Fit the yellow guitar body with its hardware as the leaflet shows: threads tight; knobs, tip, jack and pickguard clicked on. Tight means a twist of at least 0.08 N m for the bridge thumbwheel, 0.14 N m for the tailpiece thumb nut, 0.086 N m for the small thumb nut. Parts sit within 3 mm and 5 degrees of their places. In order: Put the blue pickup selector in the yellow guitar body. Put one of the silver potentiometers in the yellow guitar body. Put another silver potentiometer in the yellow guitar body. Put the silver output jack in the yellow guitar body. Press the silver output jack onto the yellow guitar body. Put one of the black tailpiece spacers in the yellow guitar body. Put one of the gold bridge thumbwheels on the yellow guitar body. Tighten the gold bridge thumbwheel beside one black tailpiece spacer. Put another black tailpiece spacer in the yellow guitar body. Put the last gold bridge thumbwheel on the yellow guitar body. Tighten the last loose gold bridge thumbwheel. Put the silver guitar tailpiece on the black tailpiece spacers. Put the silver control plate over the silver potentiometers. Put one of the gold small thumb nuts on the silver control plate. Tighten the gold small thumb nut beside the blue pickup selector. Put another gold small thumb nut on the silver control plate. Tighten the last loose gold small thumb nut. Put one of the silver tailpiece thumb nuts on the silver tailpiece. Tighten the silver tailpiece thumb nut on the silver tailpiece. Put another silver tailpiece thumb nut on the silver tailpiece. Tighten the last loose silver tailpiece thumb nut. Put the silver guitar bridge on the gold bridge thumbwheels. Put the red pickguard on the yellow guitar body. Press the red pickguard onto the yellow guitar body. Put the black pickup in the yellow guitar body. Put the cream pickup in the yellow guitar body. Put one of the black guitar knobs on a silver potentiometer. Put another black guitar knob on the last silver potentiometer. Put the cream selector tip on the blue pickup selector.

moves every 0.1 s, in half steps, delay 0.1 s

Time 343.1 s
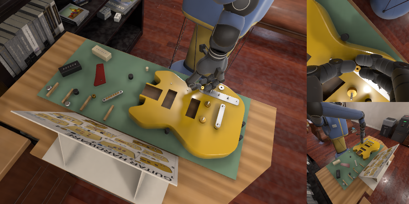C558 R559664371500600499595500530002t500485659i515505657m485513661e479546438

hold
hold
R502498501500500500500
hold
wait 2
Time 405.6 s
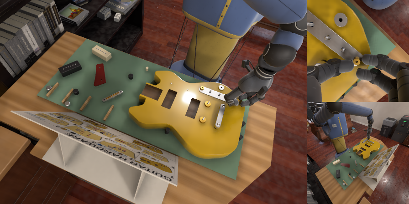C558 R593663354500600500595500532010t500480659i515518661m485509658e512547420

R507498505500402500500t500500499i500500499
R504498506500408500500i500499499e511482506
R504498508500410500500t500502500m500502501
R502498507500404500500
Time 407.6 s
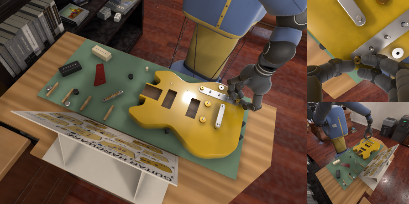C558 R594664356500600501459499591006t500483659i515515660m485509660e522529427

R502498501500522500500t500506497i500494498m500498498
R503498499500550500500i500495498
R501498496500582500500t500506497i500495498
R499498496499600502500t500507496i500494497m500498499e475542481
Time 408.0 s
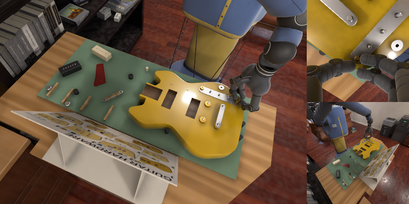C558 R595663356500600501485499599004t500484659i515513660m485508658e520532426

R499498496499604502500
R499500497500606500500t500508496i500493497e476544483
R496500499500606500500
R496500501500606500500m500499500
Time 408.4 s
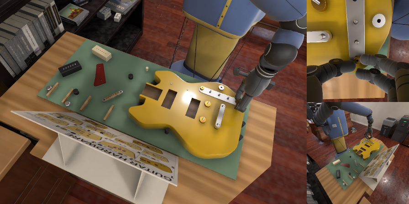C558 R594663354500600500557500582003t500484659i515513660m485506658e515540422

R495500502500606500500
R494500504500606500500t500508495e481540487
R494500504502604501500
R495500507502594501500
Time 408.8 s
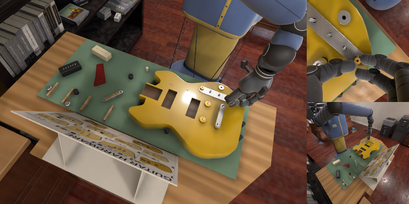C558 R593663353500600500598500520002t500484659i515513661m485506657e510549420

R499500508500556500500
hold
hold
Rt500507496
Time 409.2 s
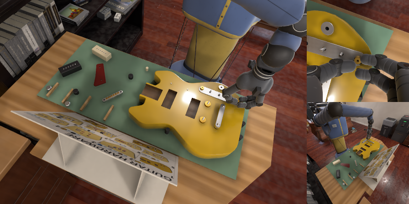C558 R592663353500600500599500485002t500485659i515514661m485506657e508554418

R504500506t500503498i500497499e508490501
R504500506500490500500t500499500i500500501e513478505
R506498506499454502500t500498500i500502500m500502500e517472506
R509498505500418500500t500497500i500503500m500503500e519470507
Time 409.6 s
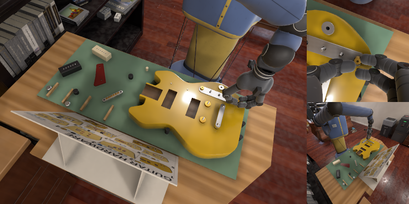C558 R592663353500600500600500491003t500484659i515514661m485506657e509551419

R509496505500400500500t500496500i500505499m500505500e522464510
R507498505500394500500t500497500i500503500e521462512
R508498507500394500500t500497500m500503500e523462512
R506498506500396500500t500500499m500506501e523464512
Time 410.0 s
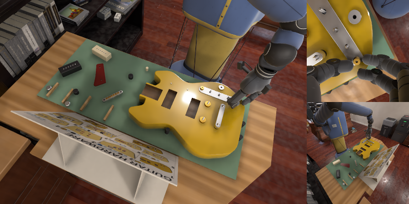C558 R594663354500600500586500552011t500480659i515518660m485510657e514543421

R504498508500394500500t500501500m500506502e523464512
R502496507500394500500t500502500m500505502
R501498509500394500500i500500499
R501500509501394498500e528462516
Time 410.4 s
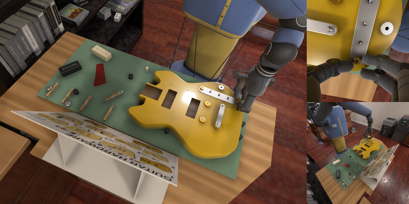C558 R594663355499600500516500599014t500480659i515518661m485516659e519534424

R499500508500400500500
R500498506500432500500
R501498503
hold
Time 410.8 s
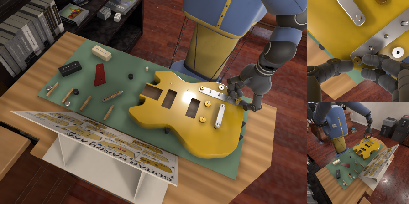C558 R594664357499600500458499591014t500481659i515518660m485517660e525527428

hold
Rt500504500i500497501m500497501
Rt500506500i500495501m500496501
R501498503500502500500i500495500m500495500
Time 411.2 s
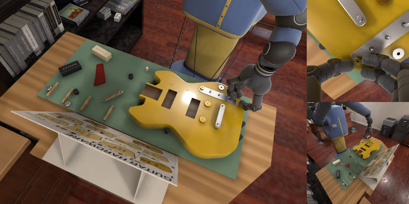C558 R594664356500600500458500591011t500483659i515517660m485515660e525527428

Rt500499500i500494500m500494500
R499498502500502500500t500499499i500499499m500495500
R499498502500504500500t500500499i500498499m500498500
R502498501500514500500t500504498i500497498m500499499
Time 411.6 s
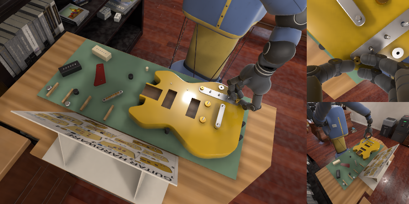C558 R594664357500600500460500592006t500483659i515514661m485509660e524527428

R503498499500528500500t500507496i500495497m500498497
R501498498500558500500t500508496i500493497m500497497
R501498496500588500500
R499498496500602500500t500508496i500493497m500498499e472542482
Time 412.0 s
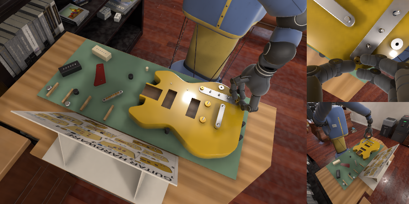C558 R594664356500600500490500599004t500484659i515513660m485507658e522530426

R499498497500606500500
R497498497500606500500
R496498499500606500500m500499500e474546482
R496500501500606500500
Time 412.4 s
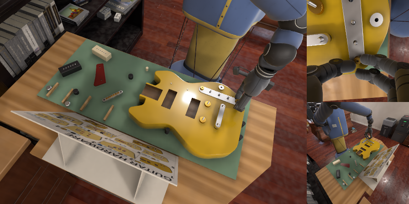C558 R594664354501600500562500579002t500485659i515513661m485506657e516539423

R495498502500606500500
R495498502502606501500e479542486
R496500505502606501500
R498498506500582500500
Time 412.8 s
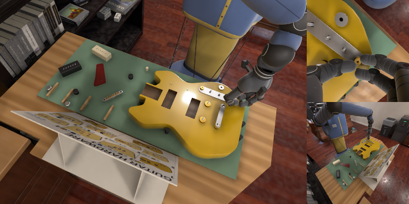C558 R593664353500600500599500514002t500485659i515513661m485505657e511547420

R500498506500542500500
hold
Ri500492496
hold
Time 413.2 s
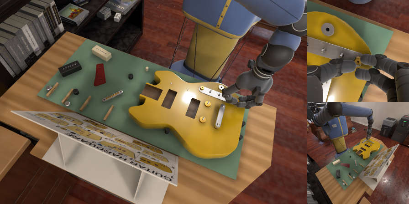C558 R592663353500600500599500485002t500485659i515514661m485505657e508551419

Rt500504498i500496498e506494500
R505498504500498500500t500501500i500499500e511482504
R506498502500474500500t500498500i500502500m500502500e515476505
R509498503500432500500t500497500i500503500m500503500
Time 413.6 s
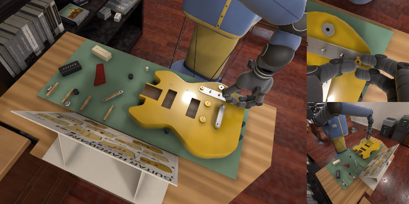C558 R592663353500600501599500487002t500485659i515514661m485505657e510549420

R509498503500402500500t500496499i500505500m500505500
R509496503500394500500t500496500m500508501e526460511
R507498505500394500500t500497499i500501499m500508502e527458514
R506498506500394500500t500500499m500507502e526458516
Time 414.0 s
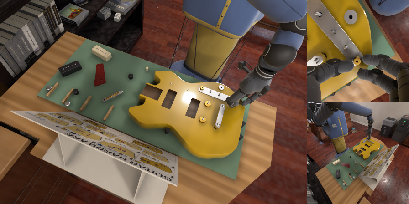C558 R594663354500600501585500552013t500480659i515518661m485512658e514542421

R506498508498392499500t500501500e524462515
R504496508498394499500m500502501e524460517
R502498507500394500500t500501500m500501501
R501500509500394500500
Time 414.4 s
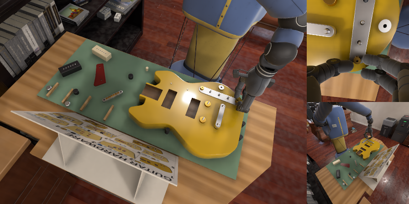C558 R594663355499600500524500597015t500480659i515518660m485517659e520533425

R499500508500390500500e529462519
R500498506500418500500e524470515
R501496504500462500500
hold
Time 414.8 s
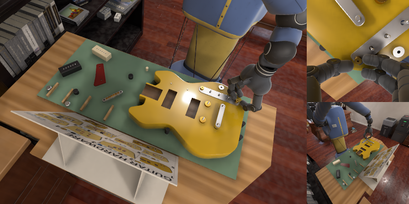C558 R594664356499600500459500591014t500481659i515518660m485517660e527525429

hold
Rt500501500i500499500m500499500
Rt500505500i500495500m500495500
R501498503500502500500
